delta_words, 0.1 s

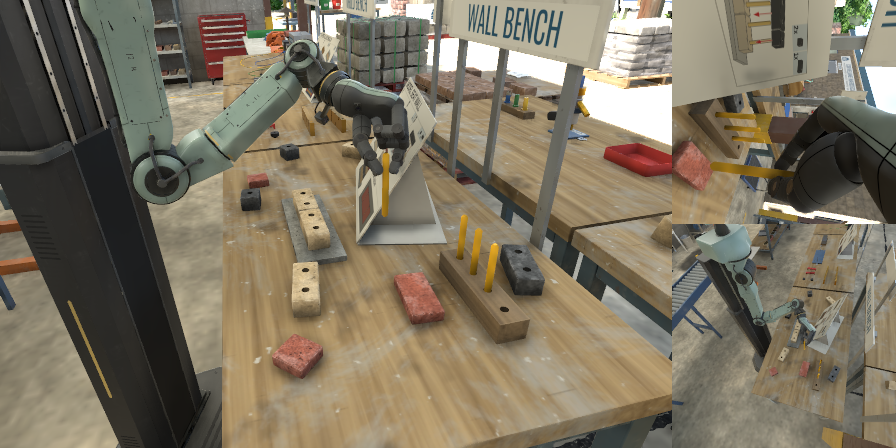R 75 281 700, 6 62 -79, 99 -11 -1, 0, tips 19 42 149, 22 68 150, 8 52 83, -13 50 74. Base. Camera 1359, -2 49 87, 100 4 0

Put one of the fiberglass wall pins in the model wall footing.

R left 37 down 8 away 35 cw 2t502505499i500496499m500500499r500500500 B500500500
